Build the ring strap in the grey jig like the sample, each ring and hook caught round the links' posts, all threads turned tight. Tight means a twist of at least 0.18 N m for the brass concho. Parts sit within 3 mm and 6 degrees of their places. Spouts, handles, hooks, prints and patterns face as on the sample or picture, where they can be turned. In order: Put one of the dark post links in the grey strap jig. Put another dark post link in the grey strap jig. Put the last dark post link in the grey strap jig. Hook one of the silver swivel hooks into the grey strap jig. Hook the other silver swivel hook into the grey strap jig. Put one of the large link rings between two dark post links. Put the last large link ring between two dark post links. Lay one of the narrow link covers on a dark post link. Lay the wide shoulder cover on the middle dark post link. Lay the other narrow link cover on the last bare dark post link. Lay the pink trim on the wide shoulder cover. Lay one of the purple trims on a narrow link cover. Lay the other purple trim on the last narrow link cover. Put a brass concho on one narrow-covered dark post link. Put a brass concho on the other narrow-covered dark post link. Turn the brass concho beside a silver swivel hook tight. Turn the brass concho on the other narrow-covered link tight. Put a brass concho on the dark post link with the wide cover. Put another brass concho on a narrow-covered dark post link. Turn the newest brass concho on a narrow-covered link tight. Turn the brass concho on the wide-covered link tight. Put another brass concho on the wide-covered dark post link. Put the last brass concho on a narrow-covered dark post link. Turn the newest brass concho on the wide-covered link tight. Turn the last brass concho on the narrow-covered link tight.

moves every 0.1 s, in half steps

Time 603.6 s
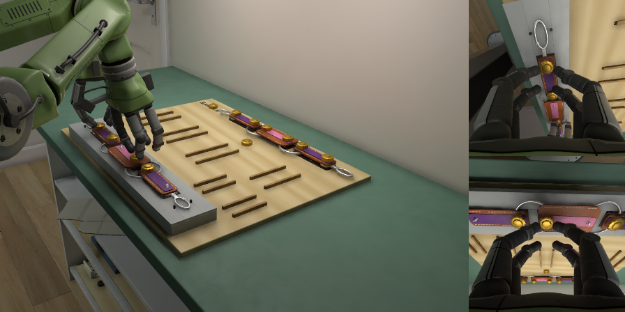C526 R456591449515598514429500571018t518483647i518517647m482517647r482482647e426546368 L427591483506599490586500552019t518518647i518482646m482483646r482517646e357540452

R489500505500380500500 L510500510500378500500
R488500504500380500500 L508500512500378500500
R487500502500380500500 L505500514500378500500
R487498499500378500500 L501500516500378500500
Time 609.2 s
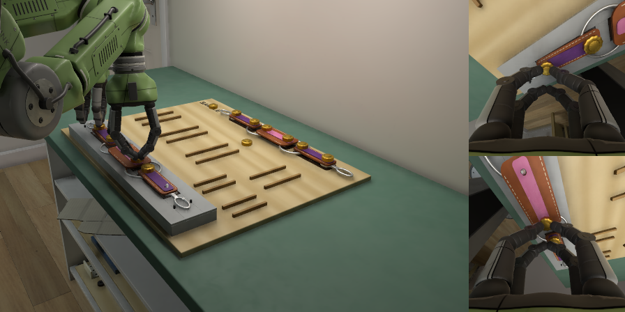C526 R455591443506598480596500527008t518488647i518513648m482505646r482495646e430545383 L421592486489599499506500400008t518511647i518486647m482494645r482505646e358532454

R496502498498522501500t500501498i500496497m500503499r500497499 L498500501501518502500t500501499i500503498m500497499r500503499
Rt500495499i500503499m500511501r500489501 Lt500506500i500497500m500489501r500511501
Rt500494499i500505499m500511501r500489501 L500498500t500507500i500496500m500489502r500511502
Ri500505499 Lt500506501
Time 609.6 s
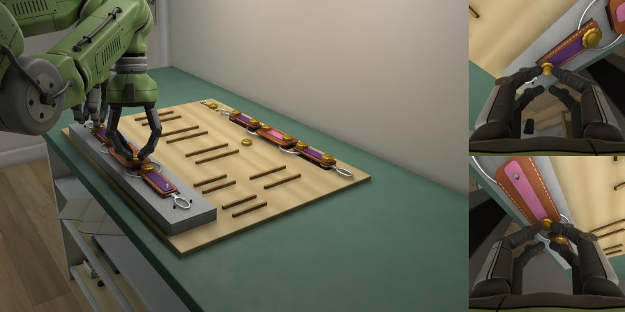C526 R454592442503598479599500513014t518485646i518515647m482513646r482486646e430544383 L421592487488599501493500400015t518516646i518485646m482486646r482513646e358532454

R499498498i500504500
Ri500501500 Lt501500500r500502500
Lt500499500
R500500500500496500500t500501500 L499500498500496500500
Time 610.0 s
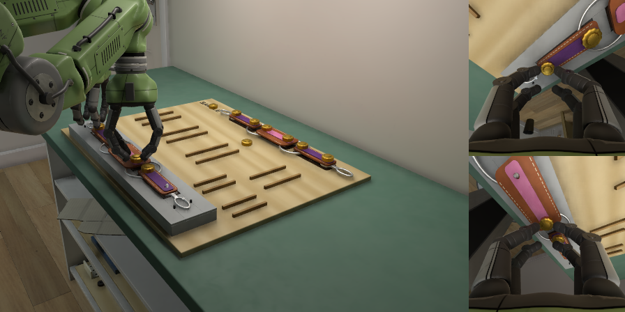C526 R454592442502598479599500513019t518482646i518518646m482517646r482483647e430544383 L421592487488599501493500400019t519518647i518483646m482483647r482517647e358532454

R502498499502478499500 L499498496500480500500
R504496499502454499500 L499496491499456498500
R506496501500424500500 L499496488499428498500
R508498504500402500500 L501498487500406500500
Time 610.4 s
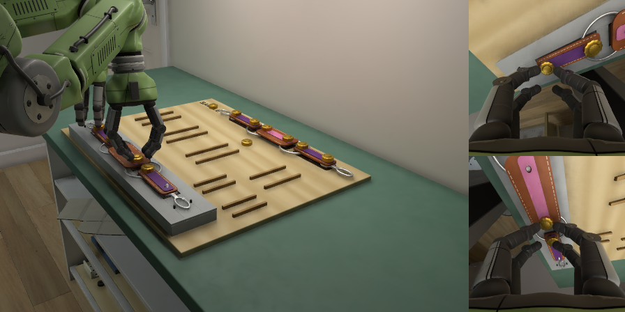C526 R455591443509598481590500543018t518483646i518518646m482517646r482483647e430544382 L421591486489599497522500403018t518517647i518483646m482483647r482517647e358533454

R509500506500392500500 L505500487500396500500
R507500507500390500500 L508500487500394500500
R506500508500388500500e492494464 L509500489498392501500
R502502511502388499500e491490462 L512502492498392501500
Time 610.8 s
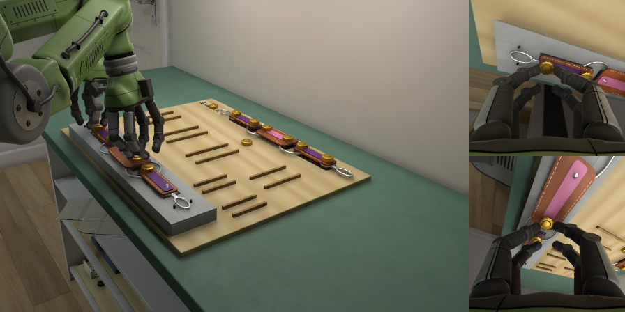C526 R457591444518598491542500591018t518483646i518518646m482517646r482483647e428544376 L422592483493599491577500437018t518517647i518483646m482483647r482517647e359537454

R501502512502390499500 L511502495500394500500
R498504511500390500500 L512502496500394500500
R497502509500388500500 L512500499500392500500
R494502509500388500500 L511502502500392500500
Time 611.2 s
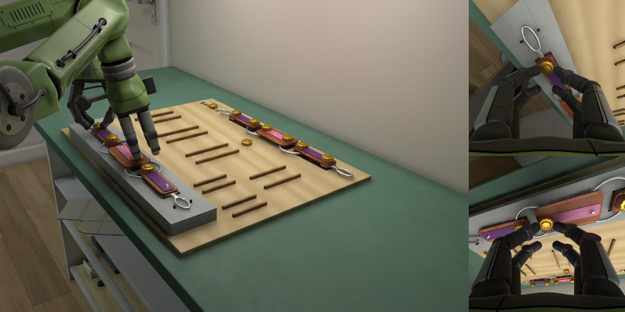C526 R457592448518598509455500589018t518483646i518518646m482517646r482483647e426543369 L425592482503599488598500517018t518517647i518483646m482483647r482517647e358541452

R491500508502390499500 L512500504500394500500
R490498507502394499500t500502500i500498500m500497500r500503500 L512500506500398500500t500497500i500502500m500503500r500497500
R492498503500412500500t500504500i500496500m500495500r500505500 L507500507498414501500t500495500i500505500m500505500r500495500
R494498502500434500500i500496500 L505500507498436501500t500495500m500505500r500495500
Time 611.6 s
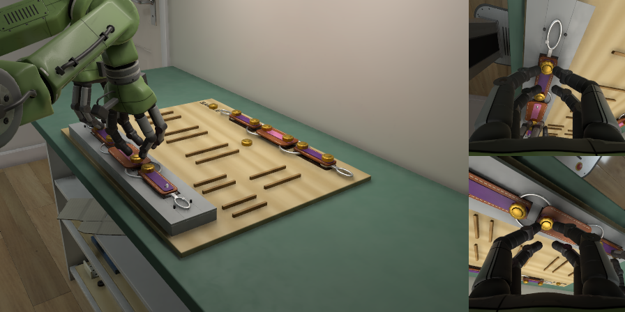C526 R455592450507598520407500537015t518485646i518516646m482515647r482485647e424542366 L428592484510599492564500577014t518515647i518484646m482485647r482515647e356544451

R496502501500466500500t500504500i500496500m500495500r500505500 L502500503500466500500t500495500i500505500m500505500r500495500
Rt500504500i500496500m500495500r500505500 L500500500500490500500t500495500i500505500m500505500r500495500
Rt500504500i500496500m500495500r500505500 L499502498500502500500t500494500i500501500m500505500r500495500
Rt500499500i500495500m500495500r500505500 Lt500499500m500505500r500495500
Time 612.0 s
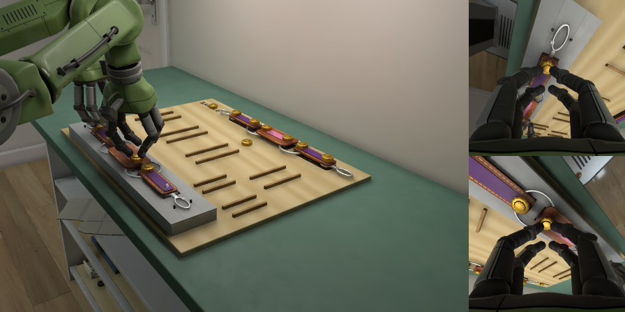C526 R454592450504598521402500522009t518488647i518513647m482509647r482491647e424542366 L428592484511599493552500585008t518511648i518486647m482491647r482509647e356544451

Ri500499500m500495500r500505500 Li500500499m500505500r500495500
Rt500504499i500495498m500496498r500504498 Lt500494497i500509497m500505497r500495497
R502502499499506498500t500508498i500491496m500493496r500507496 L499502498500504500500t500491497i500512496m500508496r500492496
R503502498499524498500 L498502497500522500500t500491496m500508495r500492495
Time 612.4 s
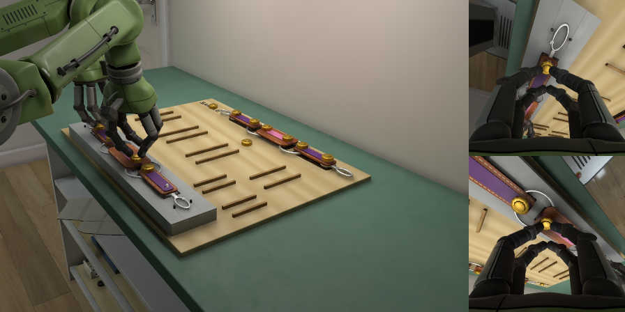C526 R454592450505598520403500523008t518488647i518513647m482506646r482494646e424542366 L428592484511599494553500585008t518510647i518486647m482494646r482506646e356544451

R505502497500546500500t500507497i500489496m500492496r500508496 L497502495500544500500t500490496i500514495m500509496r500491496
R508502494500576500500t500508496i500487495m500491496r500509496 L493502493500572500500t500489495i500515494m500510495r500490495
R509502492500598500500t500509496i500486494m500490495r500510495e506506501 L490502492500594500500t500488495i500517493m500511495r500489495e507482503
R508502490500610500500t501510496i500485494m500489495r500511495 L485502493500606500500t500487494i500518492m500512494r500488494
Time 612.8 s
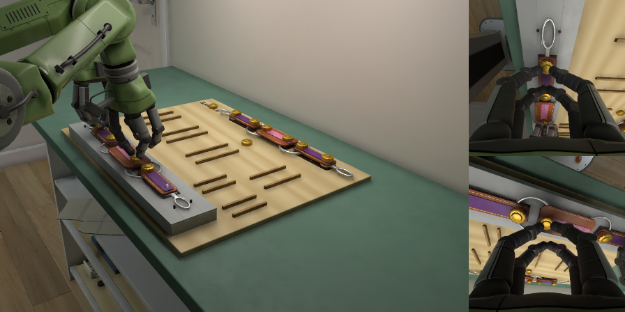C526 R456592449514598516425500566008t518489647i518513647m482506646r482494646e425543367 L427592483507599490585500553008t518510647i518486647m482494646r482506646e357542452

R505502489500612500500t501511495i500483493m500488494r500512494 L485502496500608500500i500520491m500513493r500487493
R504502488500612500500t500512495i500482492m500487493r500513493 L484502499500608500500
R501502487500610500500 L486502500500606500500
R498502487500612500500 L485502503500606500500
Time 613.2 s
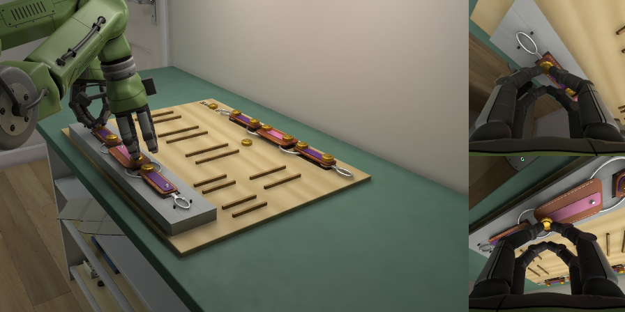C526 R458592446521598502494500600008t518489647i518513647m482505645r482495645e427544371 L424592483498599488598500480008t518510647i518486647m482495645r482505645e358539453

R496502488500612500500 L487502506500606500500
R493502490498612501500 L488502508500608500500
R492502491498610501500 L490502510500608500500
R490502492500612500500 L494502512500608500500
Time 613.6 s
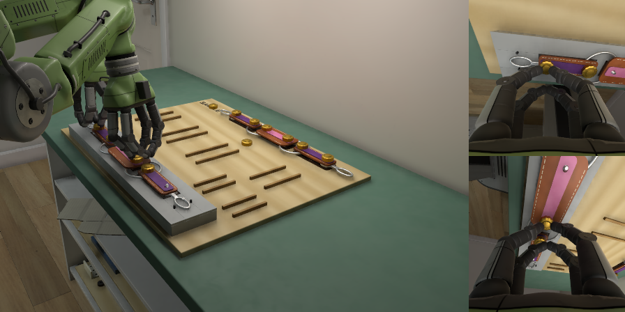C526 R456592443516598486566500575008t518489647i518513647m482505645r482494645e429544379 L421592484490599493557500418008t518510647i518486647m482495645r482505645e359535454

R490502492500608500500 L495502513500602500500
R489502495500590500500 L497502509500586500500
R492502498500566500500 L498502508500564500500t500486494
R494500499500538500500t501508496i500487494m500493496r500507496 L501500504500536500500t500491495i500515494m500507496r500493496
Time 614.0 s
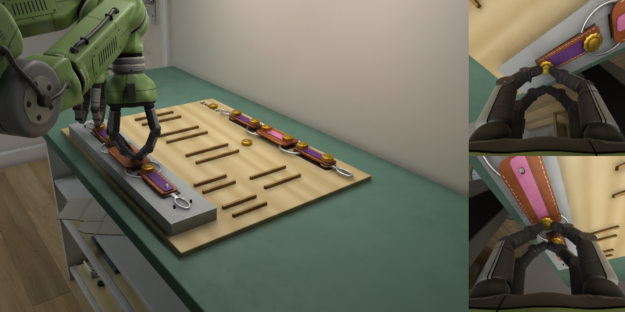C526 R455592442506598480597499525008t518489647i518513647m482505645r482495645e430545382 L420592486488599500504500400008t518510647i518486647m482495645r482505645e358532454

R497500499500516500500t501500499i500497498m500503500r500497500 L500500500500516500500t500500498i500505498m500497500r500503500
Rt500494500i500503500m500511502r500489502 L500500500t500507499i500498499m500489501r500511501
Rt500493500i500504500m500511502r500489502 Lt500508500i500497500m500489502r500511502
Ri500505500 Li500496500
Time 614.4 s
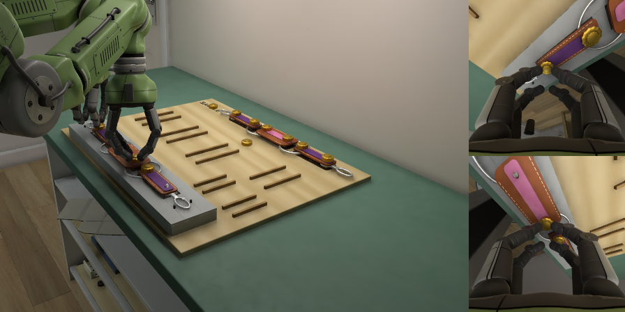C526 R454592442503598480599499513015t518484646i518515647m482513646r482487646e430545383 L420592487488599501492500400014t518515646i518485646m482487646r482514646e358532454

Ri500503500 Lt500502500
R502498499500496500500t500500501i500501500 L499498498500496500500i500499500
R502496499500476500500t500501500 L499496496500476500500
R504494499498450501500 L500494493500448500500
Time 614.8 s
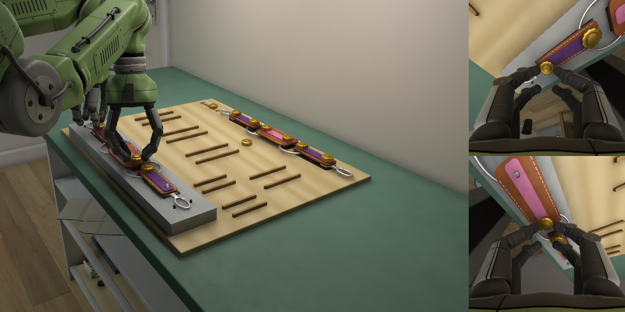C526 R454592442504598480598500520019t518482647i518518647m482517647r482483647e430545383 L420592487488599500499500400019t518517646i518482647m482483647r482517647e358532454

R507496503500416500500 L502496489500416500500
R511498505500390500500 L504498485500392500500
R510500508500378500500 L509500484500380500500
R507500510500376500500 L510500486498376501500
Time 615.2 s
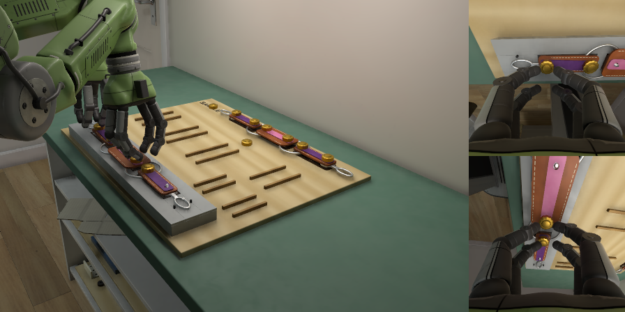C526 R457591444516598487562500579019t518483646i518518647m482517647r482483647e429545378 L422591484491599492564500423019t518517646i518482647m482483647r482517647e359535454

R504500509500376500500 L510500490498374501500
R502498513500378500500 L514500493500376500500
R499498513500378500500 L515500497501376502500
R496500512500378500500 L514498500500376500500
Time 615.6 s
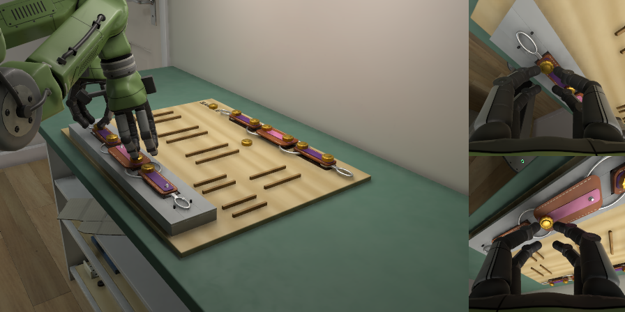C526 R457591447520598504478500598019t518483646i518518647m482517647r482483647e427545371 L425591483500599488600500501019t518517646i518482647m482483647r482517647e358540453

R492500510501376502500 L514498503500376500500
R491500508501376502500 L513500505500376500500
R489500505502376499500 L511500509500376500500
R487498506502376499500 L509500513500376500500
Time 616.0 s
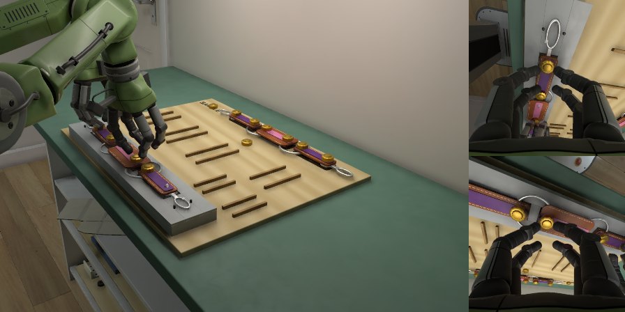C526 R456591449511598517416500554019t518483646i518518647m482517647r482483647e424543366 L428591484509599491571500571019t518517646i518482647m482483647r482517647e356543452

R487498502500376500500 L506500515500376500500
R486500500500374500500 L503500515500374500500
R487502495500376500500 L499500516500376500500
R488500494500376500500 L496500515500376500500
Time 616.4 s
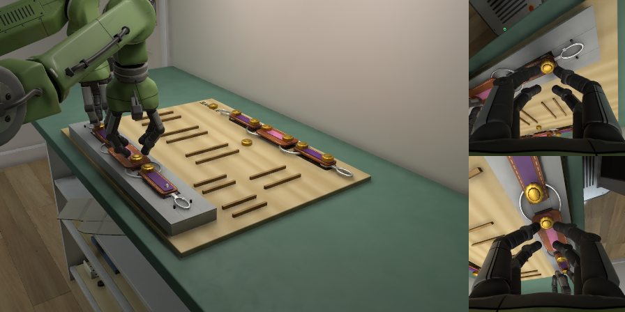C526 R452591449491598519409500459019t518483646i518518647m482517647r482483647e424542370 L429591488512599503479500598019t518517646i518482647m482483647r482517647e354545451

R489498491500376500500 L492500513498376501500
R490498490502374499500 L490500510498374501500
R494500487502374499500 L487498509500374500500
R497500485500376500500 L485498506500376500500
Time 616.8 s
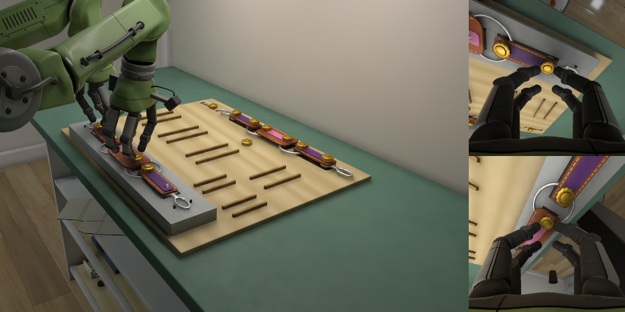C526 R450591447480598505475500403019t518483646i518518647m482517647r482483647e427539376 L426591490505599511411500545019t518517646i518482647m482483647r482517647e355546453

R500500486500376500500 L484500501500376500500
R503500486500374500500 L484500499500376500500
R505500487500374500500 L485502496500376500500
R506502488500376500500 L484502491500376500500
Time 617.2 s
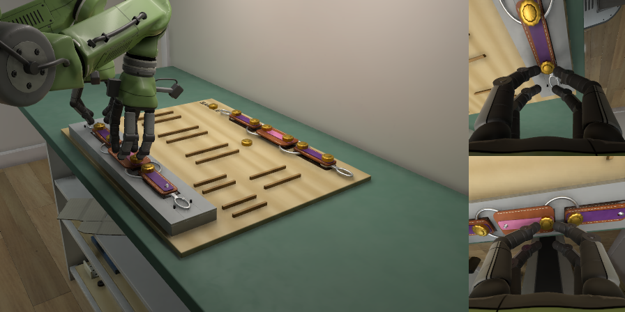C526 R451591444483598487559500419019t518483646i518518647m482517647r482483647e430533381 L423591490496599511409500459019t518517646i518482647m482483647r482517647e357547454

R510504490500376500500 L487504487498376501500
R512504492500378500500e499452503 L489504488500380500500e511506502
R509504496501400502500 L492504488500402500500e511508502
R506502498501428502500t500502500i500497500m500496500r500504500 L496504491500428500500t500498501i500503500m500504500r500496500e508508502
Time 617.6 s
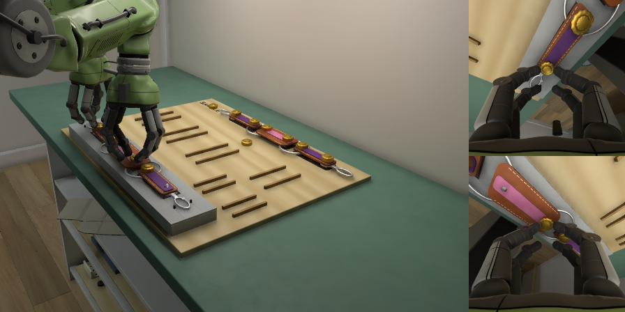C526 R453592442497598479599500489018t518483646i518518647m482517647r482483647e430525383 L421592488489599504468500405019t518517646i518482647m482483647r482517647e359549455

R503502498502462499500t500505500i500495500m500494500r500506500 L498502494500462500500t500496501i500505500m500506500r500494500e506504501
R501500497502488499500t500499500i500495500 L498500497501490502500t500498500i500501500
R499502498500502500500i500500499m500494500r500506500 Lt500500499m500506500r500494500
R499502498t500498500m500494500r500506500 Lm500506499r500494499
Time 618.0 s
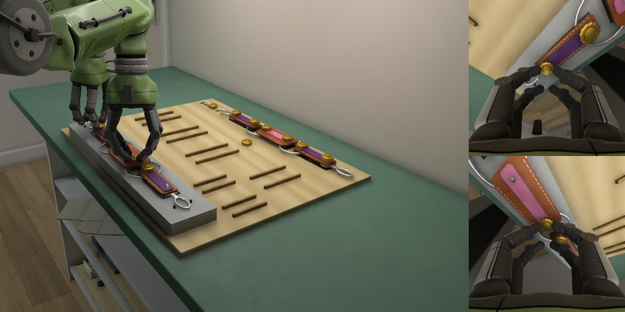C526 R454592442501598480600500506016t518484647i518516647m482512647r482488647e430525382 L421592487488599502483500401017t518516647i518483647m482488647r482512647e360549455

Rm500494499r500506499 Lm500506500r500494500
Rt500501500i500498500m500498499r500502499 Lt500499499i500502499m500501499r500499499
R499500498500504500500t500506498i500491497m500492496r500508496 L500500500500504500500t500493498i500510497m500508496r500492496
R496500498500522500500i500490497 L499500503500522500500
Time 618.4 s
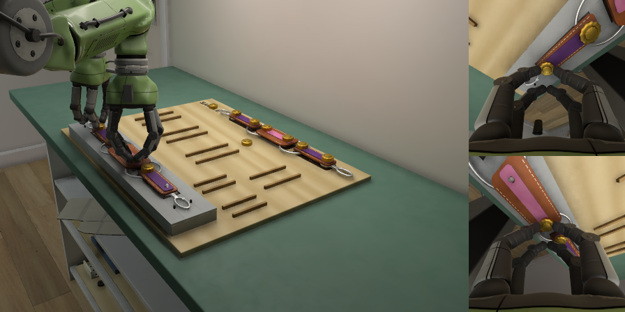C526 R454592442501598479600500504017t518483646i518516646m482507646r482493646e430525382 L420593487488599502483500402017t518516646i518483647m482493646r482507646e360549455

R494500499500548500500 L501500504500548500500
R490502500500578500500t500504499i500492498m500492497r500508497 L505502507498580501500t500496499i500508497m500508497r500492497
R487502502500602500500t500504499i500491497m500491496r500509496 L507502510498604501500i500509496m500509496r500491496
R486502505500614500500t500505498i500489496m500489495r500511495 L508502509500616500500t500495498i500511496m500510496r500490496
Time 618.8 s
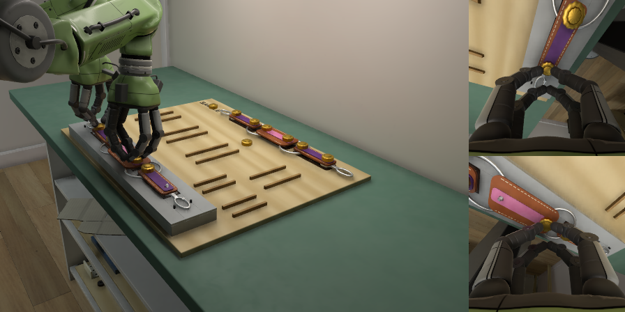C526 R452592443491598482589500455010t518488645i518514646m482506646r482494646e430528382 L422592489490599507437500422010t518513645i518487646m482494646r482506646e359549455

R488502508498618501500t500505498i500488495m500488494r500512494 L512502506500618500500t500494498i500512496m500511495r500489495
R490502510498618501500t500506498i500486495m500487494r500513494 L512502504500618500500t500493497i500513495m500513494r500487494
R491502511500618500500t500507497i500485494m500486493r500514493 L513502501500618500500t500492496i500514494m500514493r500486493
R495502513500618500500t500508496i500484493m500485492r500515492 L513502498500618500500t501491496i500515493m500515492r500485492
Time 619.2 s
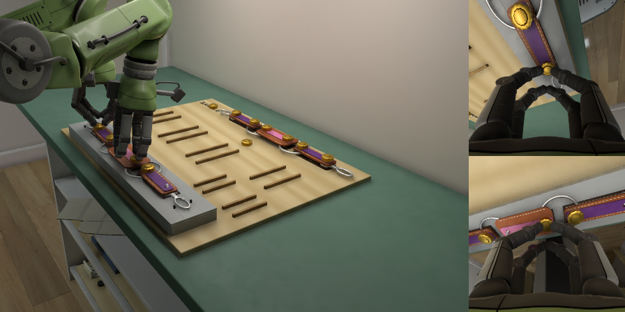C526 R450592445481598494527500404010t518488645i518513646m482506646r482494646e429533379 L425592491499599512400500494010t518513645i518487646m482494645r482506645e356548454

R497502514501618502500t500509496i500483492m500484491r500516491 L512502496500618500500t501490496i500517493m500516492r500484492
R502502513501618502500t500510496i500481492m500482491r500518491 L513502494500618500500t500489495i500518492m500517491r500483491
R504502512500618500500t500511495i500480491m500481490r500519490 L510502490500620500500t500488495i500519491m500518490r500482490
R505502511500616500500 L509502489499618498500t500487494i500520490m500519489r500481489
